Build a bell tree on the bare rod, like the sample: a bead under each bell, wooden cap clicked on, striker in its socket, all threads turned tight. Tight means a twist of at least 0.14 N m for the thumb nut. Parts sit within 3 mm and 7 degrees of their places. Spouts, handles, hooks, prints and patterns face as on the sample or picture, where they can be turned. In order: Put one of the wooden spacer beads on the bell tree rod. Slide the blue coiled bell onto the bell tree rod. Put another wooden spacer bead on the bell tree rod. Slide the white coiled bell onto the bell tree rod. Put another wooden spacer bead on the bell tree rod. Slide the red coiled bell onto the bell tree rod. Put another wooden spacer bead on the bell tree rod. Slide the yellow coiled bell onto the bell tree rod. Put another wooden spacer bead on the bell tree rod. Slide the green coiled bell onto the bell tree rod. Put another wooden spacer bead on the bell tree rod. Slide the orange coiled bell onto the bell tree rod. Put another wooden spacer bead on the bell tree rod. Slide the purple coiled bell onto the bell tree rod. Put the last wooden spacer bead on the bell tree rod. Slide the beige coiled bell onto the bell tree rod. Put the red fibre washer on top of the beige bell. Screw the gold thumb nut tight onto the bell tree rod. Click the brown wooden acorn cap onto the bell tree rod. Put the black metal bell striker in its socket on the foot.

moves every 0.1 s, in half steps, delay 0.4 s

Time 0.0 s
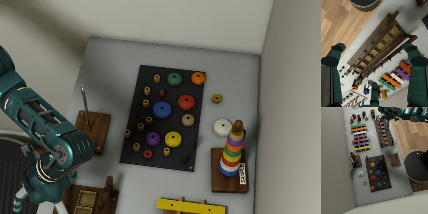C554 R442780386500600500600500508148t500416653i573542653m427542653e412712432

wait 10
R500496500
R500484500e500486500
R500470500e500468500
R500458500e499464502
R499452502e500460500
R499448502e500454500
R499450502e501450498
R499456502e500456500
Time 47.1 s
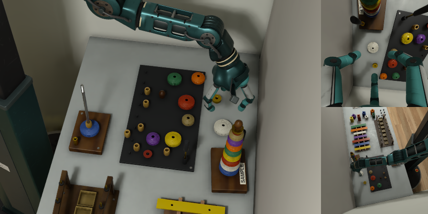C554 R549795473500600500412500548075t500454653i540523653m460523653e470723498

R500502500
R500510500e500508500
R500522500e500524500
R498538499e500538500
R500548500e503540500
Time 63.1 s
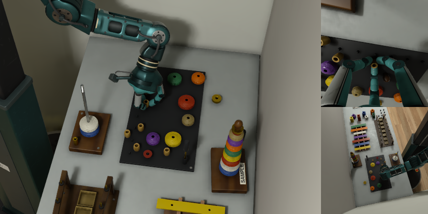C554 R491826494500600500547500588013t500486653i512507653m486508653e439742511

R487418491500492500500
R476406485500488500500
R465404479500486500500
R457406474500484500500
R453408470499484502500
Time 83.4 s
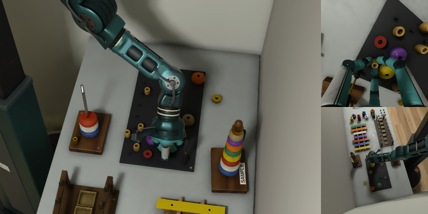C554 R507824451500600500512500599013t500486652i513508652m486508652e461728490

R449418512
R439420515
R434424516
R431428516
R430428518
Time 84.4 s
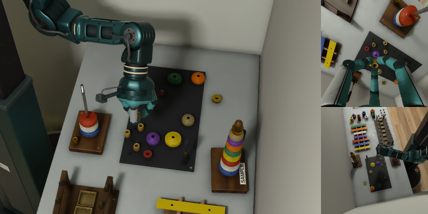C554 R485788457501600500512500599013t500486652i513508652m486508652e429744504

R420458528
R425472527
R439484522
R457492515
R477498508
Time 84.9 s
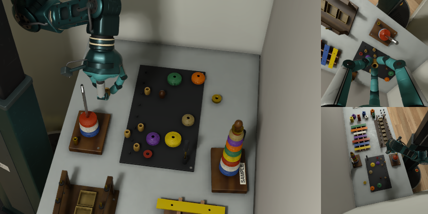C554 R465771463501600500512500599013t500486652i513508652m486508652e417746510

R493500502
R500500500
hold
hold
R498502499
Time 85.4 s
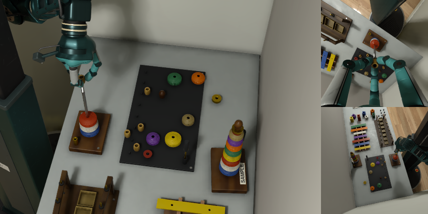C554 R451766468500600500512500599013t500486652i513508652m486508652e407746516

R498506496
R500510497
R500512500
R500514500
R500518500
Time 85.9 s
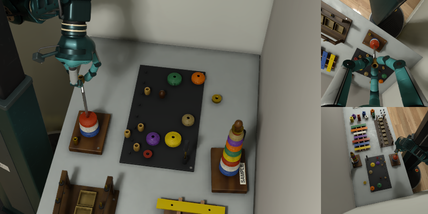C554 R451766468500600500512500599013t500486652i513508652m486508652e407746516

R500522500
R500530500503500500500
R500540497511500498500
R498550496522500497500
R499550494531500495500
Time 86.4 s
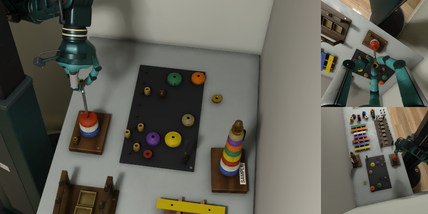C554 R451770468500600500512500599013t500486652i513508652m486508652e405745517

R499546492535500496500
R499542492535500496500
R499544492535500496500
R498550493532500497500t500505498i490493495m510495495
R498556493528500496500i490493494
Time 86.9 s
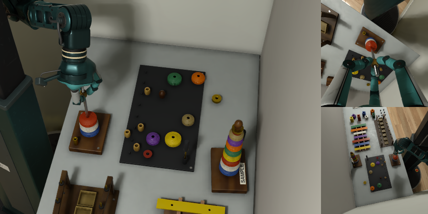C554 R451782468502598518512482598013t500487652i513508652m486508652e406746518

R498560496517500497500
R498560499
R498546499t500503499i488492493m510495494
R497530500
R497514500i489493493m511495494
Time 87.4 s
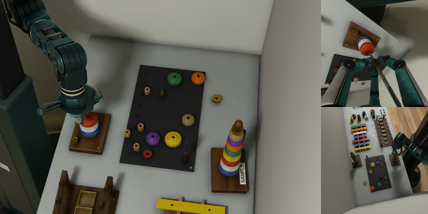C554 R451794467506589544511455589013t500488651i514508653m486508652e413746511

R498506499i488493493m511496494
Rm511496494
Rm511496495
Rt500502499i491495495m509497496
Rt500501500i497498499m503499499
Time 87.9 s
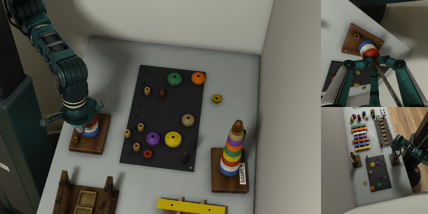C554 R451804467506588547511453588013t500489651i514508653m485508652e414746511

R498502499t500499500i501500500m499500500
R498498499t500498500i501501500
R498494499t500497500i502501499m499501499
Rt500497500m499501499
R500496500t500493501i505503500m495503500
Rt500490501i506504500m492505500
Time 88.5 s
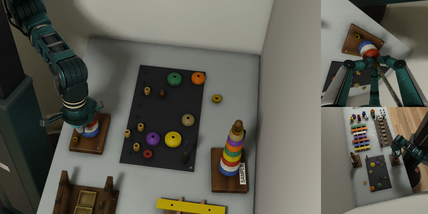C554 R450804467506588547511453588015t500489651i515509653m484509653e414746511

Rt500491501m494503500
Rt500494501m498501500
R500500497t500496501i502501500
R498496489t500492500i506504500m495503500
R498494479t500487500i511506500m490506500
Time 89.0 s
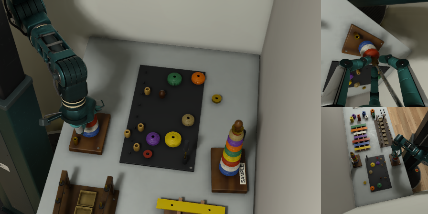C554 R450803467506588547511453588027t500481651i519511653m479512652e414746511

R499490467t500484500i514508500m486508500
R504488458t500488500
R517488453497500500500
R535492456494500501500
R558498458489498502500
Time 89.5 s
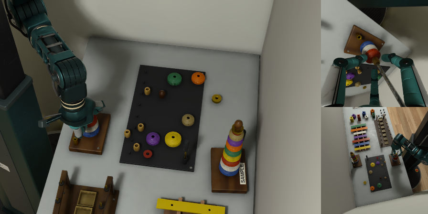C554 R450803464506588547511453588046t500469652i527515653m473515652e415746509

R576504464483498503500
R589512476478498503500
R596520488473498503500
R596526504472498501500
R595530516472498501500
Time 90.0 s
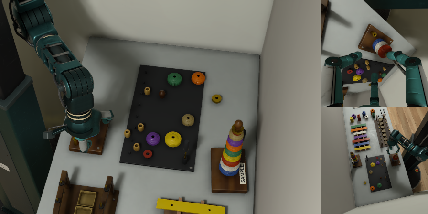C554 R457800453505590543510457589070t500457652i537521653m463522652e421745499

R593532526474498501500
R592534530474496501500
R588536535476496499500
R585536540478498499500
R576530539486500499500
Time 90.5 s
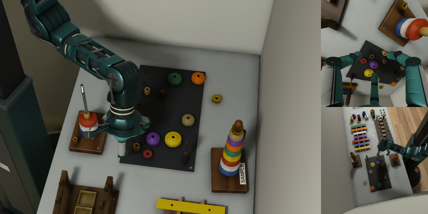C554 R482806450501598521510479597070t500457652i537522653m463522652e432742497

R567526534493500500500
R547518524496500499500
R527510515
R511504506
R502502501
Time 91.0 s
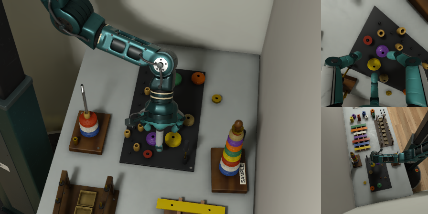C554 R505816459500600502507498600070t500457652i537522653m463522652e448737498

hold
hold
R500514500t500505500i495497500m504498500
R500528500
R500534500t500505500m504498500
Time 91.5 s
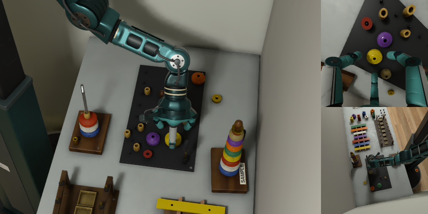C554 R512818462500600500507500600070t500457652i537522653m463522652e456733498

R500530500t500505500i495497500m504498500
R500518500t500505500i495497500m504498500
R500508500t500505500i495497500m504498500
Rt500505500i495497500m504498500
Rt500505500i495497500m504498500
